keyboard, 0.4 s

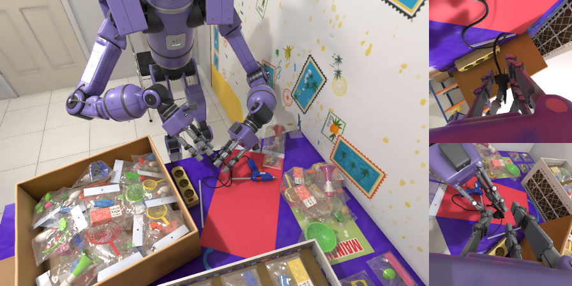R -37 651 553, 65 64 -40, -36 -20 -91, 36. L 14 716 543, -66 43 -62, 54 -31 -78, 31. Camera 1568, -1 75 67, 100 1 0

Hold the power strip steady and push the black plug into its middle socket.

R> d20 f18 s11 k1 e1 L> x31
